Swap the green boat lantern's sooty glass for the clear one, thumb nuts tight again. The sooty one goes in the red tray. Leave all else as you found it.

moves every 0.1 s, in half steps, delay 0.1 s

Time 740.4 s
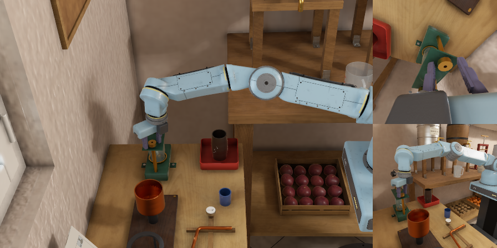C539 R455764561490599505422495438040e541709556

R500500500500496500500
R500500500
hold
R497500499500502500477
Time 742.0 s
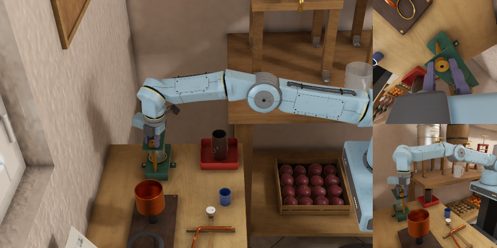C539 R453763556491600498418494557025e539711548

R493502494493596503500e499494489
R492502497494594505500e498490492
R493502499494594505500
R491502500494594505490
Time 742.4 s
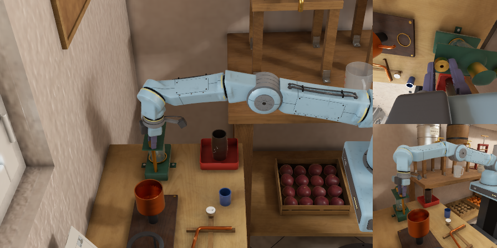C539 R451763555487599500476497597025e539710545

R492502502494594507500
R491500504493594510500
R492500506492594510500
R493500508488594512500
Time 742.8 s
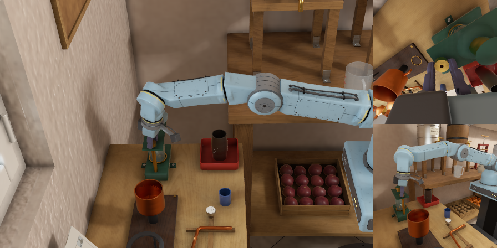C539 R449763555483598506545502589025e539709542

R493500510484598514500
R496498511478600514500
R497498512469604514500
R500498513462608513500
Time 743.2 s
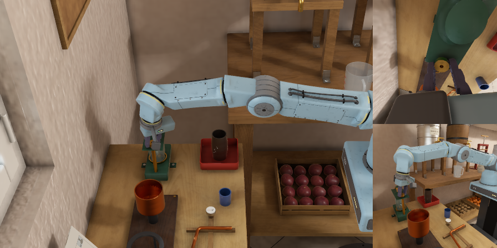C539 R448763557481598510592514537026e538709541

R501500513459606508500
R504500514460606503500
R508502512466604498500
R509502509475602494500
